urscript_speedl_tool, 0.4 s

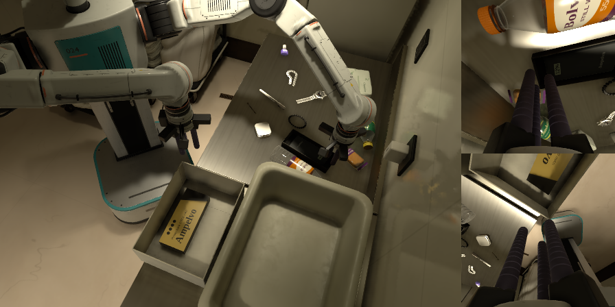R -123 801 546, 6 100 -6, -55 -2 -83, 35. L 346 946 595, 0 100 0, -79 0 62, 21. Camera 1001, 0 84 54, 100 0 0

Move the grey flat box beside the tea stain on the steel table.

speedl(in_tool([0.001, 0.001, 0.000, 0.00, 0.00, 0.00]), a=5) # right
rq_move(178) # right
speedl(in_tool([0.000, -0.004, 0.069, -0.01, 0.00, 0.00]), a=5) # left
rq_move(209) # left
